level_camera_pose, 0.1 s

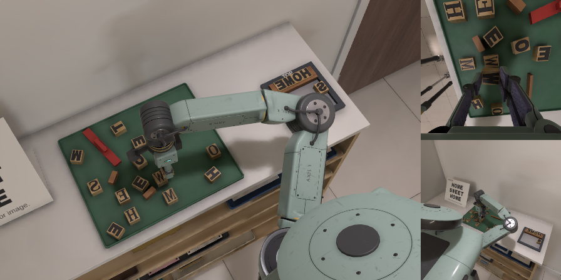R -126 1142 504, -1 100 0, -37 0 93, 35. Base. Camera 1226, -1 89 45, 100 1 0
R469786376499600500463500593035 B500500500

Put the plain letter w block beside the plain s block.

R482785385500600500462500592000
